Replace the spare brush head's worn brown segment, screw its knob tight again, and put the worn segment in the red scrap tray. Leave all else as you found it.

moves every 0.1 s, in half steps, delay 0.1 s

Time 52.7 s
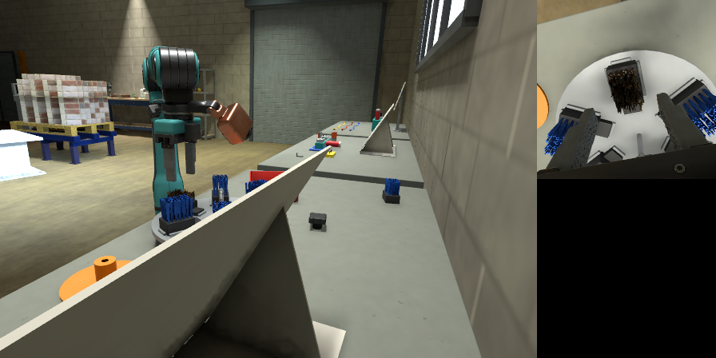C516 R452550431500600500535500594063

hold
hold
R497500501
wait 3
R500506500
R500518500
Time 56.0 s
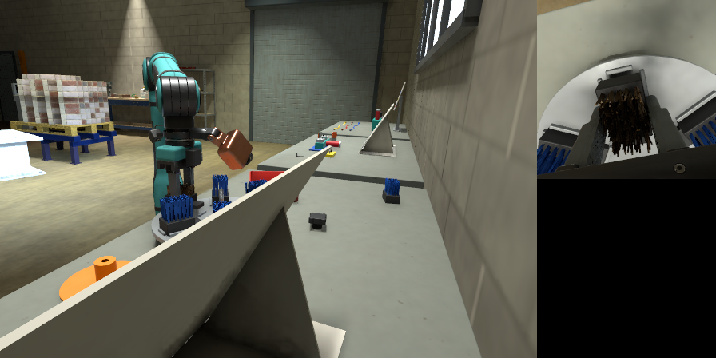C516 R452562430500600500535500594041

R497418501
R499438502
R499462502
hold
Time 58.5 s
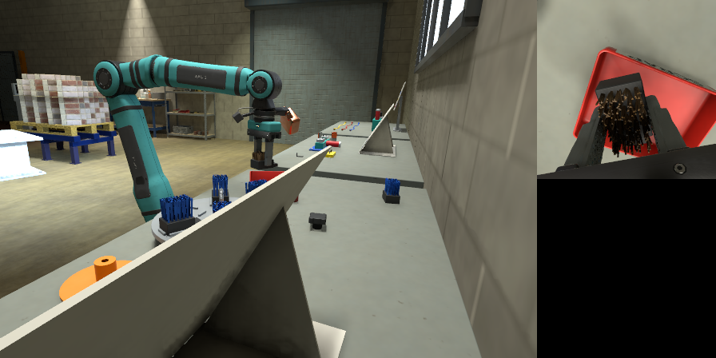C516 R499558500499600499437500577041

R524526538
hold
R501502507501498498500
hold
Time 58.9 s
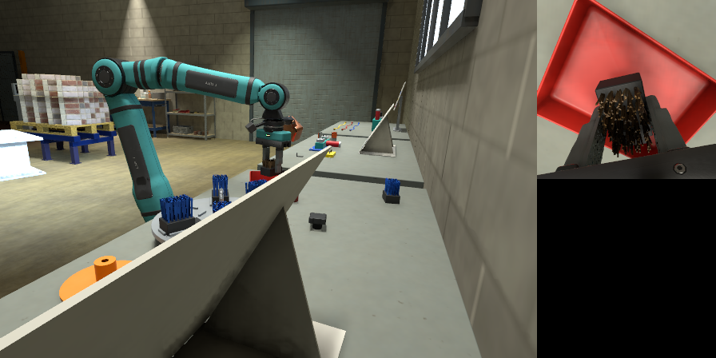C516 R505564509500600500427500568041

hold
hold
R500510500
R500524500
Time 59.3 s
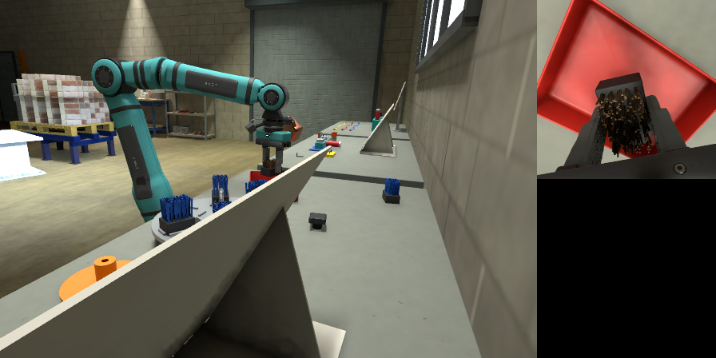C516 R505564509500600500427500568041

R500546500
R498562499
R497564501
R497556501
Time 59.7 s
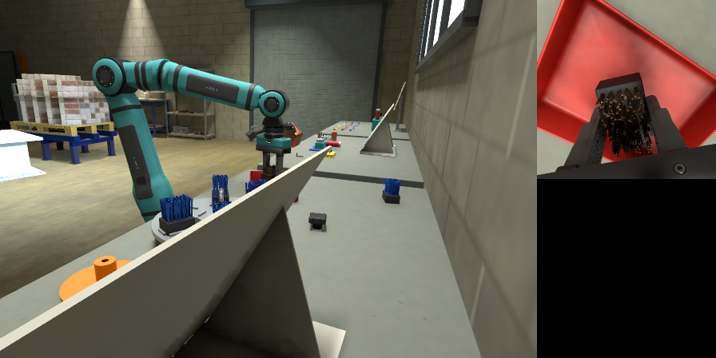C516 R505569509500600500427500568041

R497536501
R498520499
R498508499
hold
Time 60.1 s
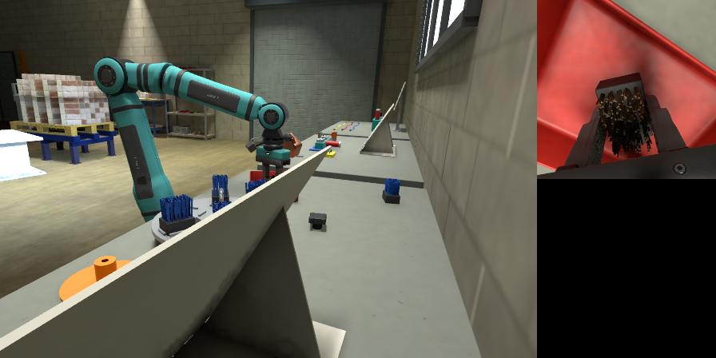C516 R505579509500600500427500568041

hold
R499498502500500500523
hold
hold
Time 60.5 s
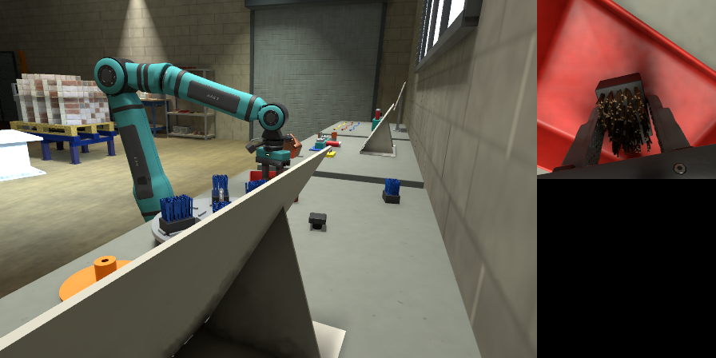C516 R505579509500600500427500568056

R498498499
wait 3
R497488501
R497472501
R502440501
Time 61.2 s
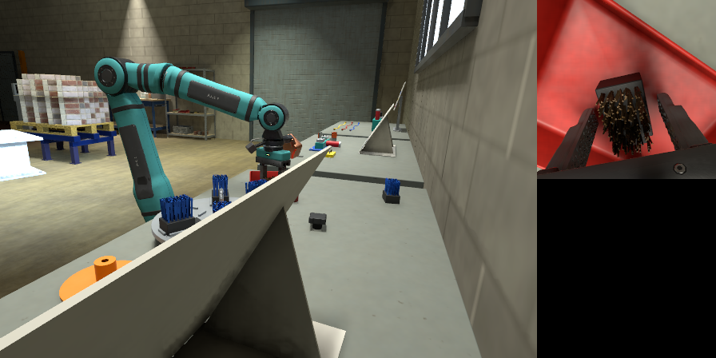C516 R505579509500600500427500568064

R512416499500498500500
R542414496500492500500
R576432490500486500500
R618460485500478500500
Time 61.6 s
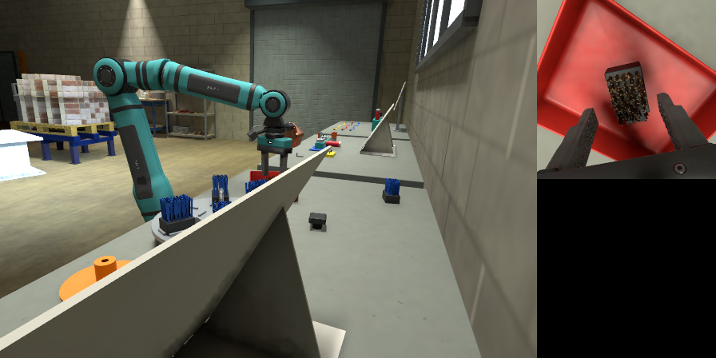C516 R507568508500600500426500567064

R645480480500474500500
R661494479500470500500
R664500477500470500500
R663500478500470500500
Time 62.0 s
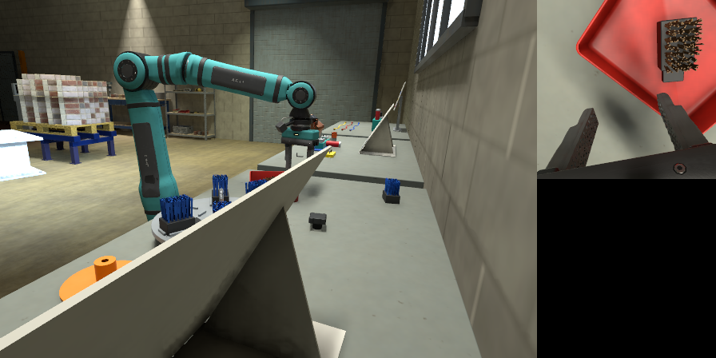C516 R530562505500600500417500556064

R663498478501470498500
R665498479501468498500
R665500479499468497500
R663500478498468499500
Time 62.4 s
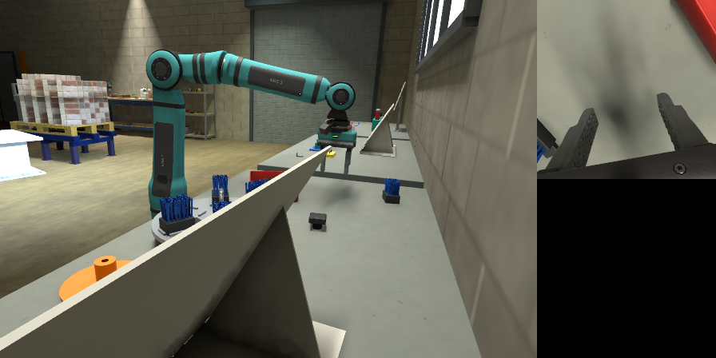C516 R558562502500600501408499540064

R661500479498470499500
R652498479500472500500
R637498482501476498500
R600498486501482498500
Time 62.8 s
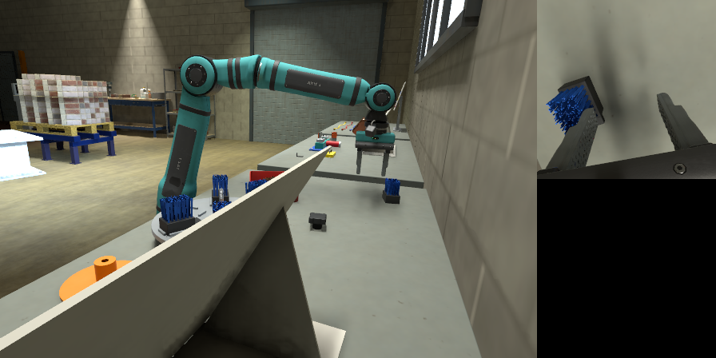C516 R585563498499600500403499523064

R562498492499488497500
R526498497
R509496500
hold
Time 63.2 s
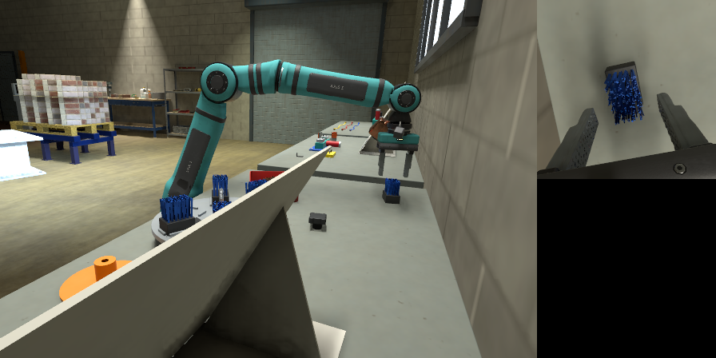C516 R599563496500600500401500514064

hold
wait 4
R496496498
hold
hold
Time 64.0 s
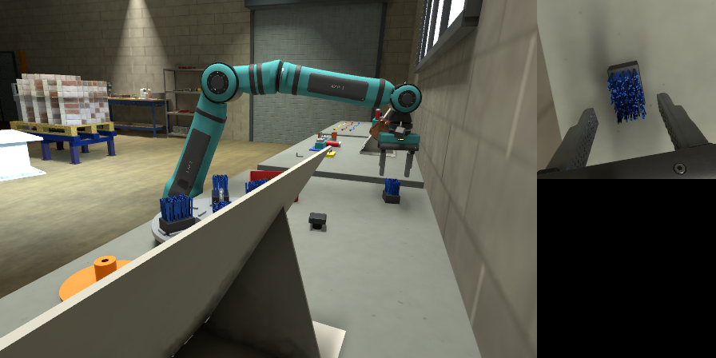C516 R600563496500600500401500514064

hold
R497506501500502500500
R496516503500504500500
R496538503
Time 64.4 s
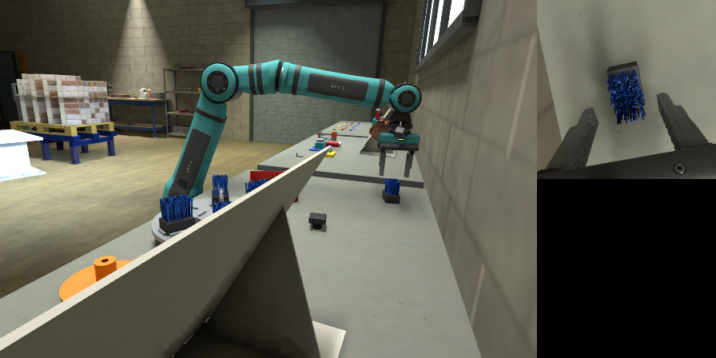C516 R599563496500600500401500514064

R498556504
R497566501
R498566499
R498554499
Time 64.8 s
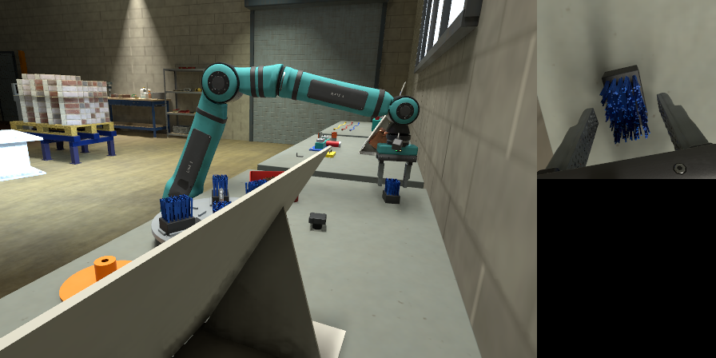C516 R599573496500600500401500516064

R497540501
R497524501
R497512501
hold
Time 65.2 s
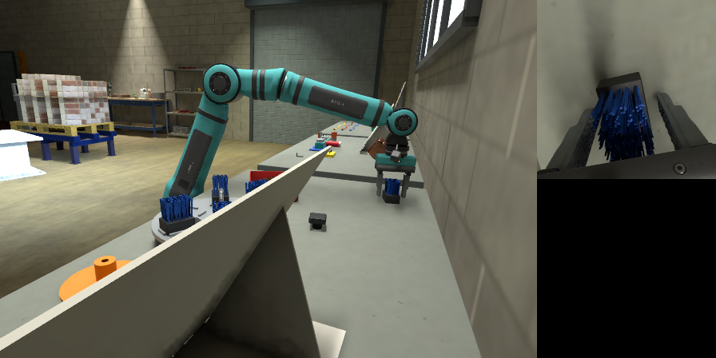C516 R599580496500600500401500516064

hold
R498498499500500500465
hold
hold
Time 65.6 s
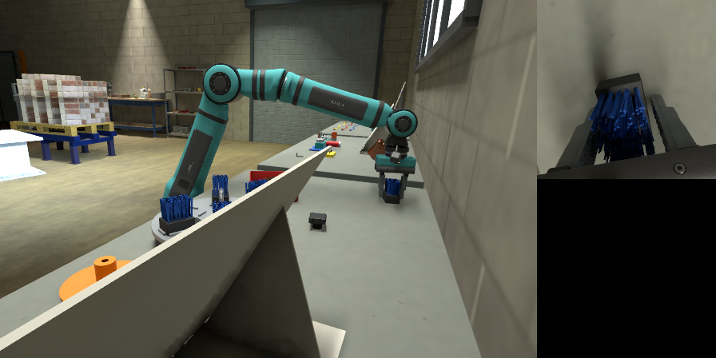C516 R599580496500600500401500516051

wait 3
R499488502
R499476502
R497456501
R498442499
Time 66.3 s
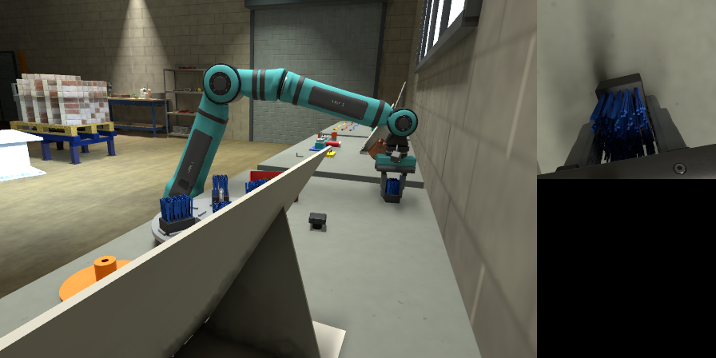C516 R599579496500600500401500516041

R498442499
R498452499
R498472499
hold
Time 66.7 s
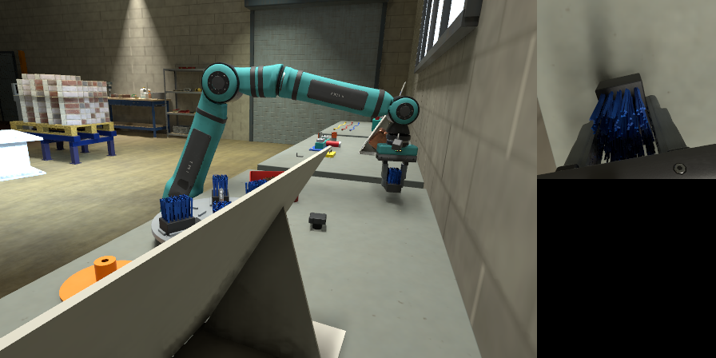C516 R599571496500600500401500516041

hold
hold
R487486496500504500500
R468472487500510500500
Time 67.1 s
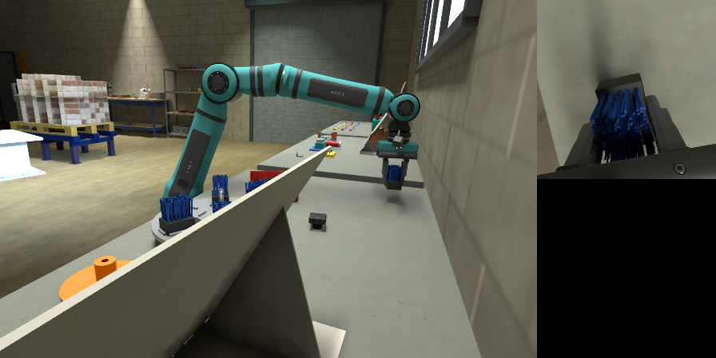C516 R599569496500600500401500516041

R432438472501522498500
R397410455501534498500
R368390441500544500500
R354394435500550500500
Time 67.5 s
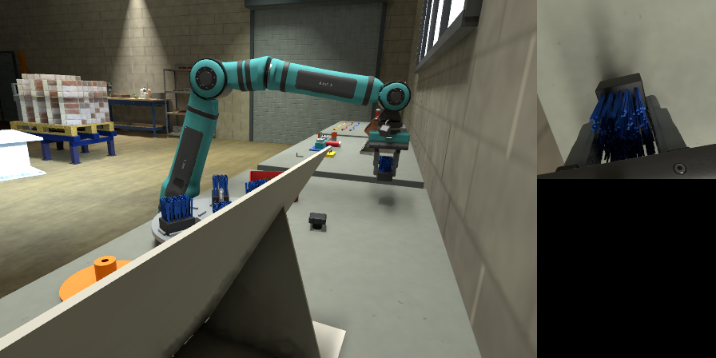C516 R588559491501600500404501529041

R350424433499552502500
R349454432499552502500
R348482434499552502500
R348494434499552502500
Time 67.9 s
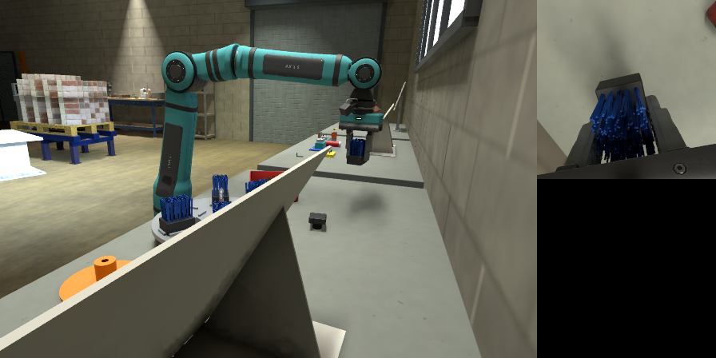C516 R566547481501600500415500553041

R348498434499552502500
R349498432499552502500
R349498432499552502500
R349498432497552501500
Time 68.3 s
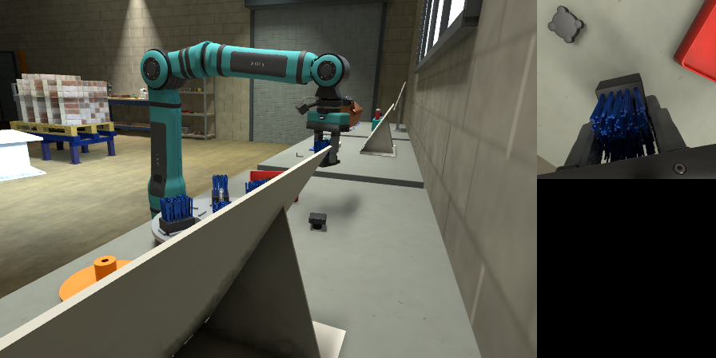C516 R537547468500600501438500579041

R348498434497552501500
R346498433497552501500
R346498433499550502500
R348498434499550502500
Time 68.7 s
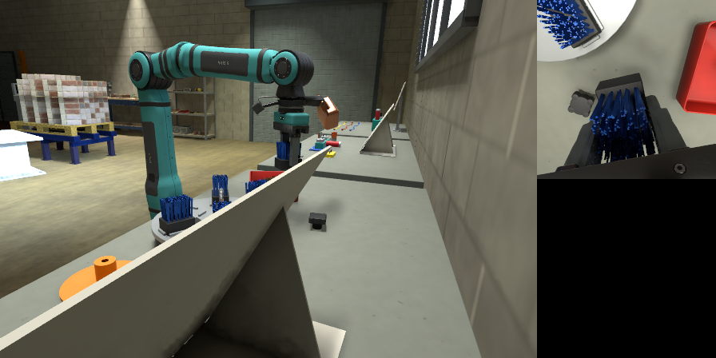C516 R512547457501600500465500594041

R349498432499552502500
R349498432499552502500
R347498431499552502500
R346498433498552504500
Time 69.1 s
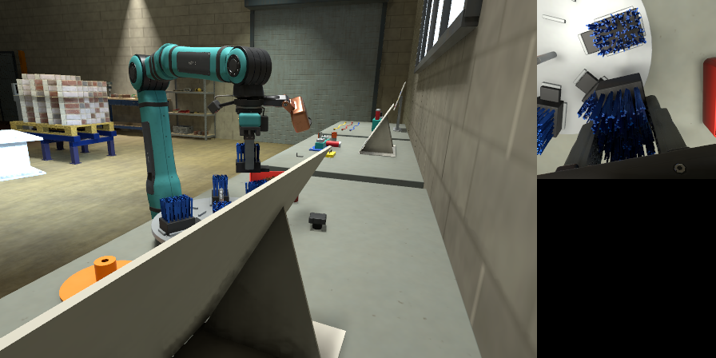C516 R486547446501600501494499600041

R348498434498552504500
R355500437498548504500
R376504445498542504500
R403514458498532504500
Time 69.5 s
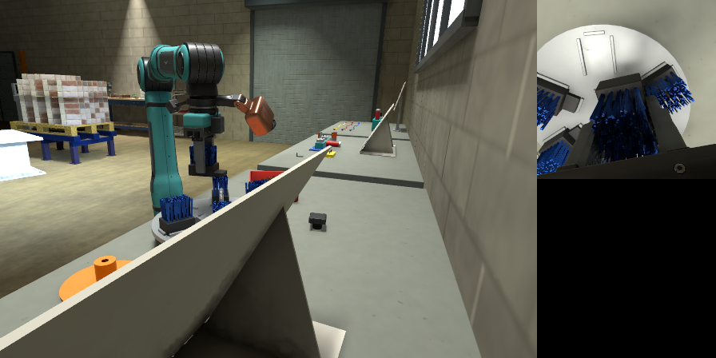C516 R461547435501600501524499597041

R440542473499520502500
R470568488
R489584495
R496582498
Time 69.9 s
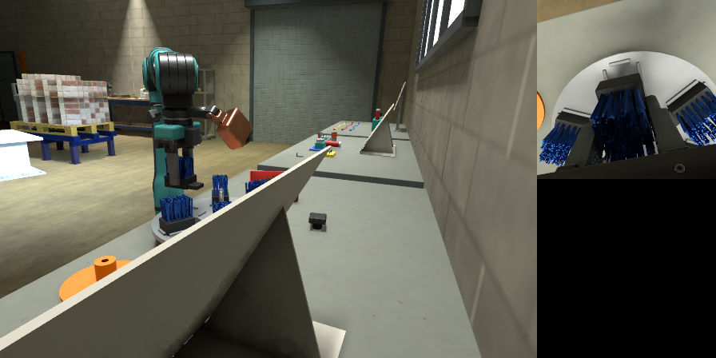C516 R452554431500600501535499594041

R497560501
R499536502
R499514502
hold
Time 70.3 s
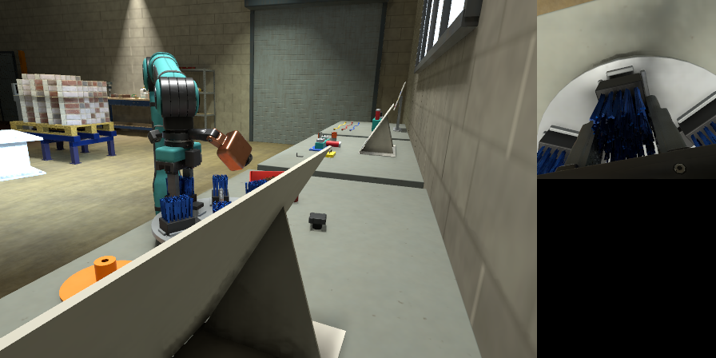C516 R451565430500600500535500594041

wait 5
R498498504
hold
hold
hold
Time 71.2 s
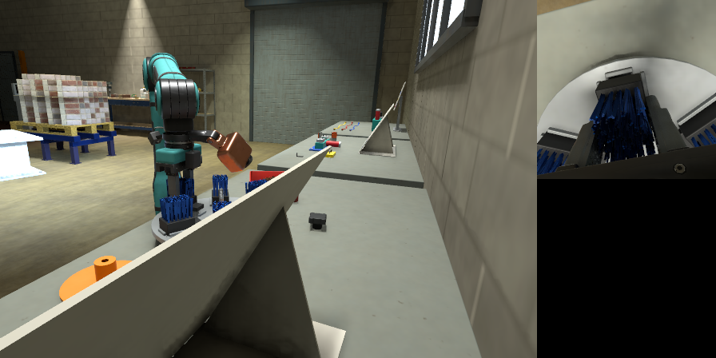C516 R451565431500600500535500594041

hold
R499502502
R499506502
R499510502
R498510499
R498510499
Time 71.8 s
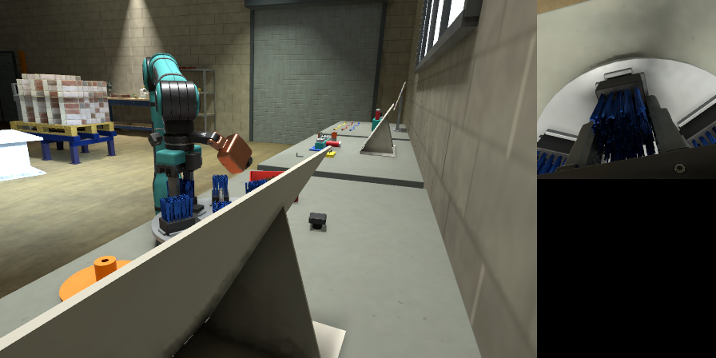C516 R452566431500600500535500594041

R497508501
R499506502
hold
hold
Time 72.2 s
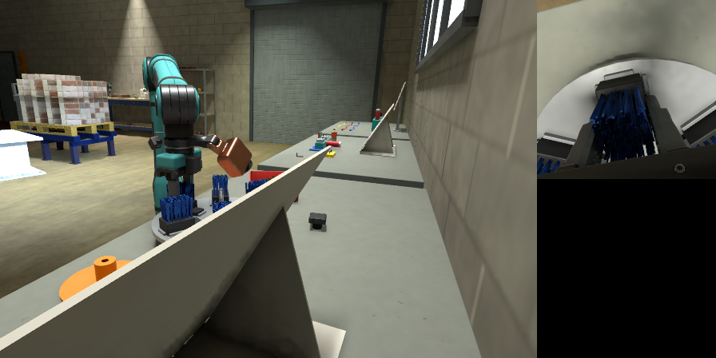C516 R451568430500600500535500594041

R499498502500500500500
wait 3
R497498501500500500523
hold
hold
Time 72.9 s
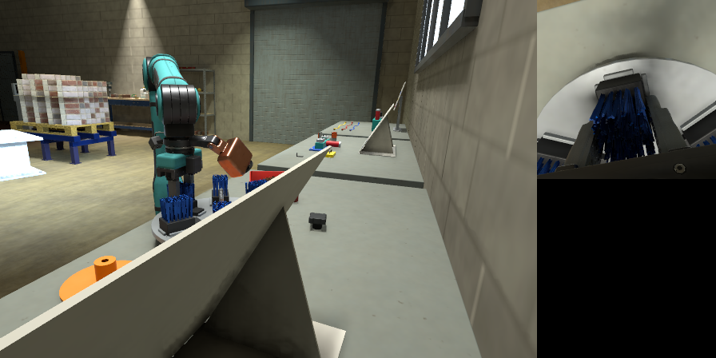C516 R452568430500600500535500594051

hold
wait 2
R499490502
R498476504
R499442502
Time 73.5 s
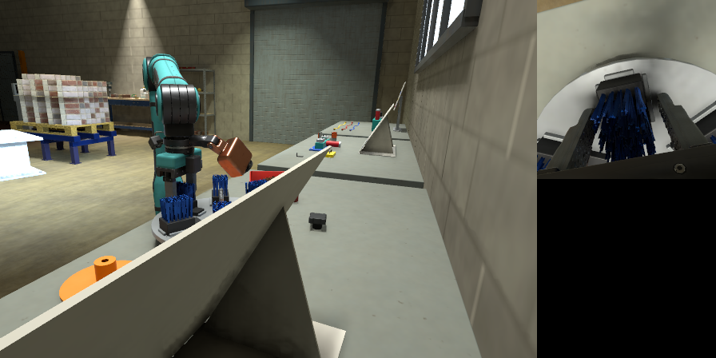C516 R451567430500600500535500594064

R498412499
R494402488
R488416470
R475446432500502500500
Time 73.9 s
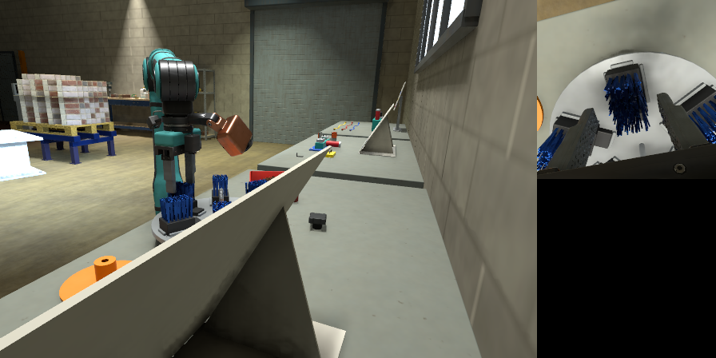C516 R451554429500600500535500594064

R462474393
R451492361500502500500
R445500347500502500500
R443506342500504500500
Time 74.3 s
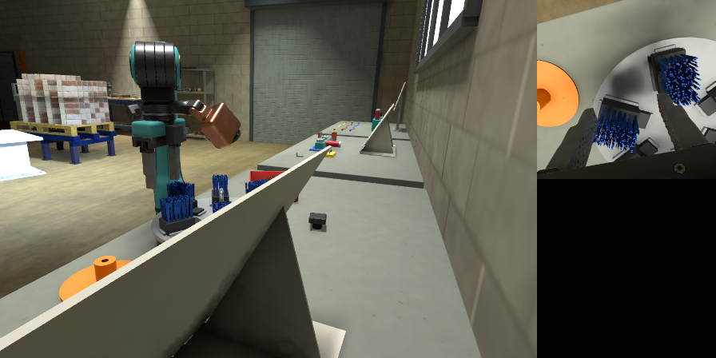C516 R445549412500600500536500593064

R444516344
R447544351499504502500
R453572367
R463588402
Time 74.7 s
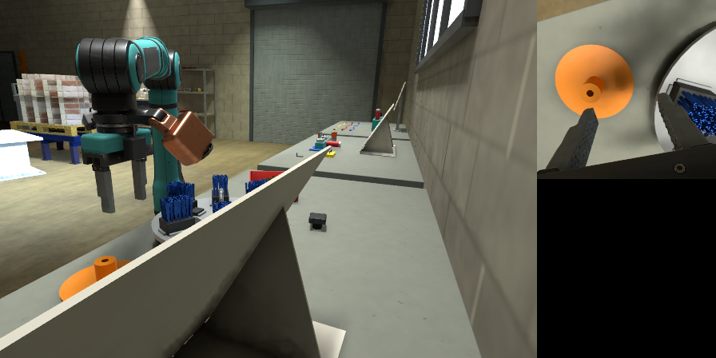C516 R436553385501600501538499592064

R476586440
R488562474
R497538492
R498518499
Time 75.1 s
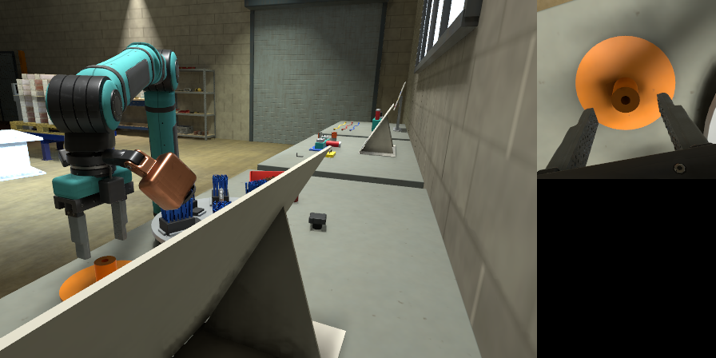C516 R432567375500600501538499592064

hold
hold
hold
R499506502
R501516503
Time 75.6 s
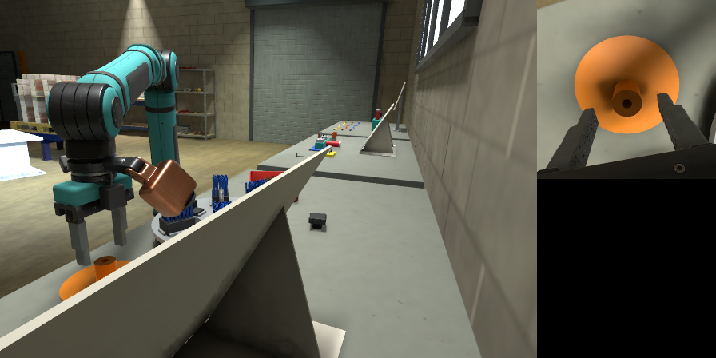C516 R432569375500600500538500592064

R501532503
R499544502
R498546504
R498540504
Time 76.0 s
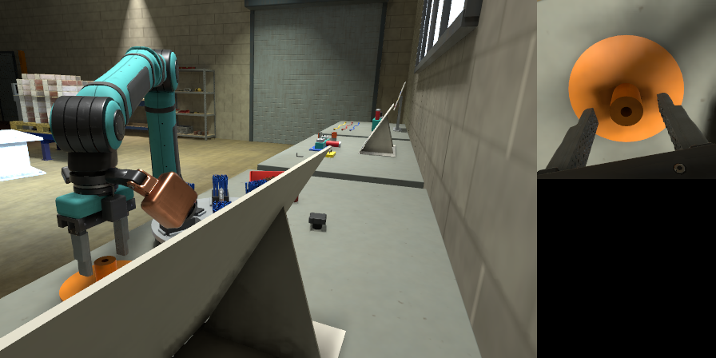C516 R432575375500600500538500592064

R498526504
R499514502
hold
hold
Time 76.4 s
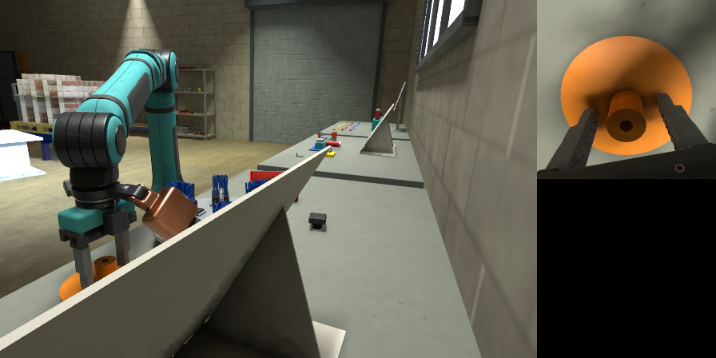C516 R432579375500600500538500592064

R499498502498500499460
R499498502498500499460
R498498504500500500462
hold
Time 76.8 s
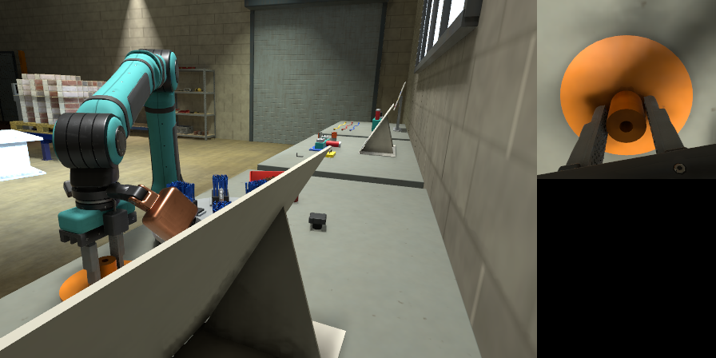C516 R432580375500600500538500592033

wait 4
R499488502
R499476502
R499456502
R497440501
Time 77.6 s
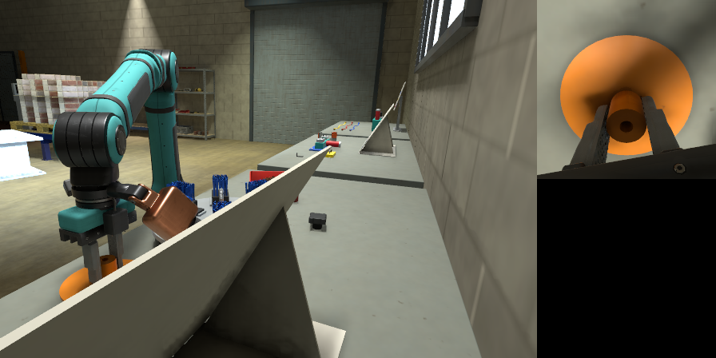C516 R432579375500600500538500592033

R497438501
R499450502
R499468502
hold
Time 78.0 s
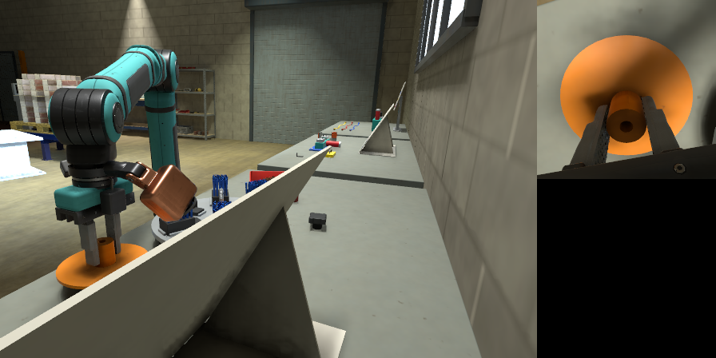C516 R432570375500600500538500592033

hold
hold
R499484502
R499470502
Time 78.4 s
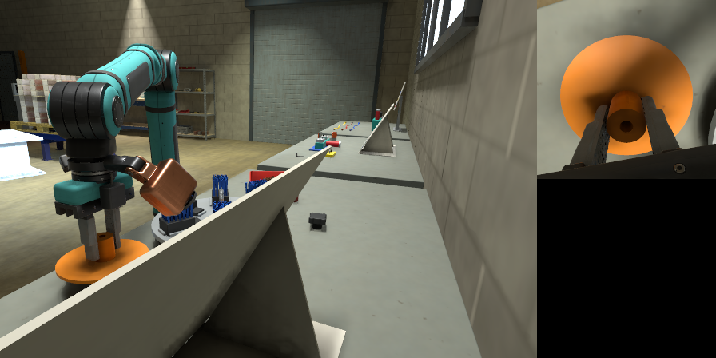C516 R432568375500600500538500592033

R500436504
R506406512
R527390533
R552394558
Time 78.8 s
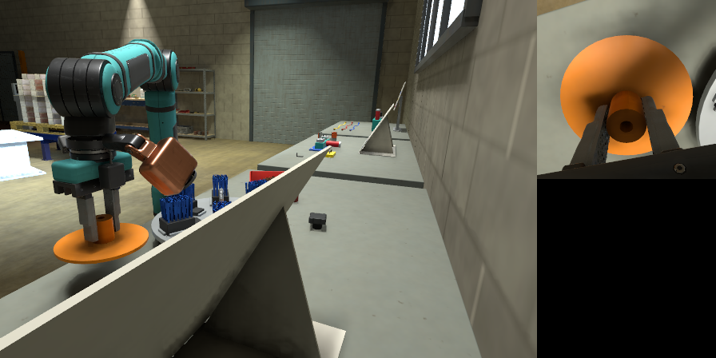C516 R433558375500600500538500592033

R579424589
R596456610
R606482622
R610492626
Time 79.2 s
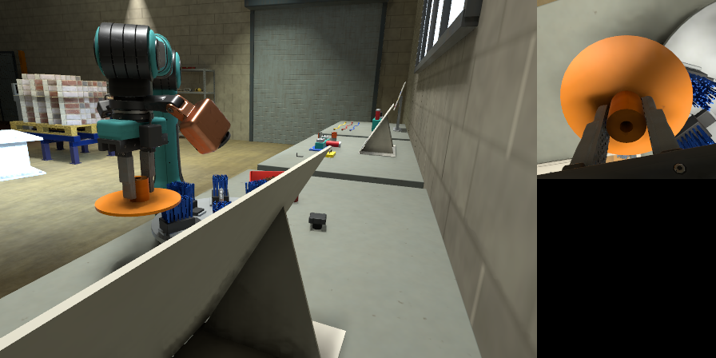C516 R446546390499600500538501592033

R612496627
R611496624
R601498613
R585502596
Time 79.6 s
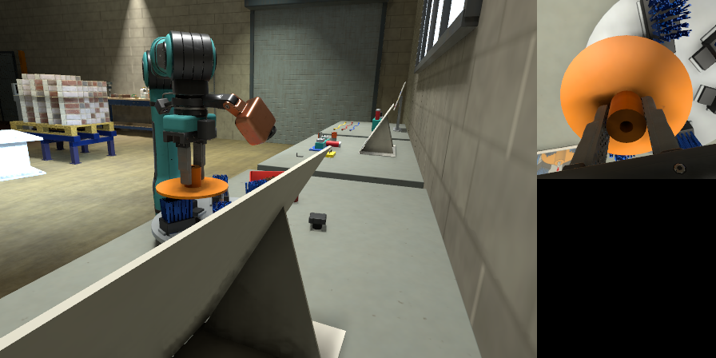C516 R465546410499600500538501592033

R557508567
R532516540
hold
R504506506
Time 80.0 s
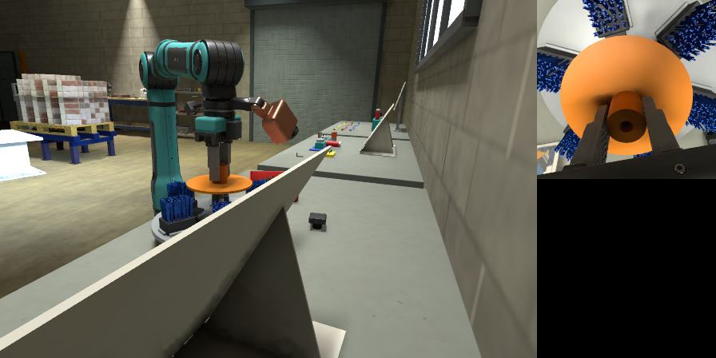C516 R475547421499600500538500592033

hold
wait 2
R498498504
R498500504
R498504504
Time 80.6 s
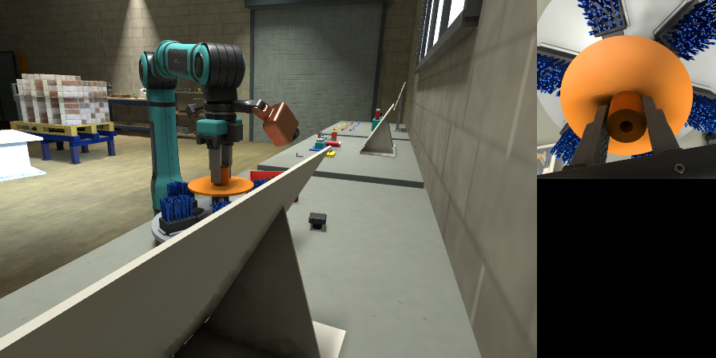C516 R476549421500600500538500592033

R499506502
R499506502
R499506502
hold
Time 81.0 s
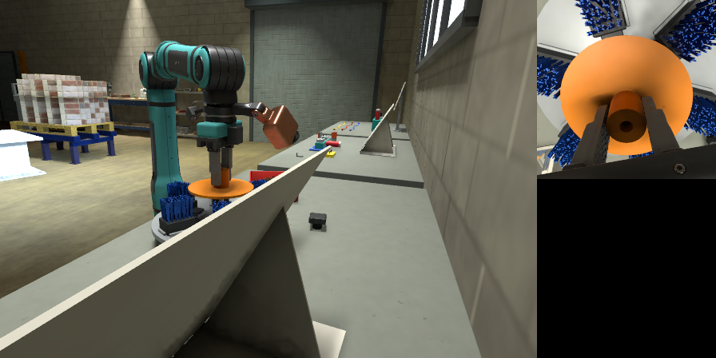C516 R476550421500600500538500592033

hold
hold
hold
R496504503
R498512504
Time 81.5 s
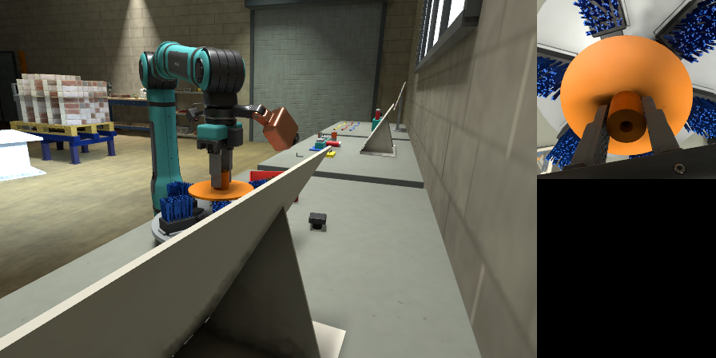C516 R476551421500600500538500592033

R499528502
R499540502
R499548502
R498546504
